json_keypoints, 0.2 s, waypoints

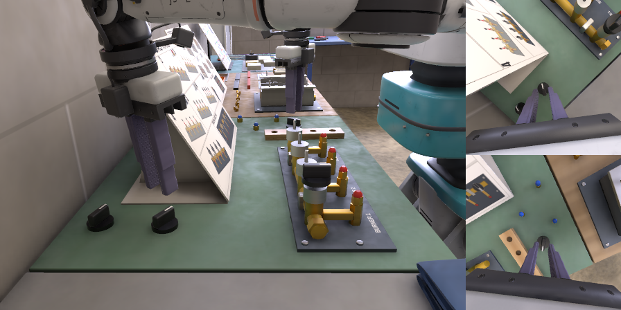R 313 -228 59, 0 0 -100, -59 -80 0, 26. L 569 271 79, -8 -10 -99, -79 61 1, 26. Base. Camera 431 757 316, 5 -93 -37, -100 -4 -3
{"right": {"points": [313.0, -227.7, 178.8, 326.9, -209.5, 58.8, 299.7, -246.4, 58.8]}, "left": {"points": [578.9, 282.1, 197.6, 550.6, 284.8, 78.7, 587.4, 256.5, 78.4]}, "base": [0.0, 0.0, 0.000]}

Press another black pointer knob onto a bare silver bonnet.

{"right": {"points": [313.3, -227.7, 179.7, 327.1, -209.4, 59.7, 299.9, -246.3, 59.7]}, "left": {"points": [580.2, 283.8, 178.3, 552.4, 283.7, 59.3, 591.1, 258.0, 59.4]}, "base": [-0.5, 0.0, 0.000]}
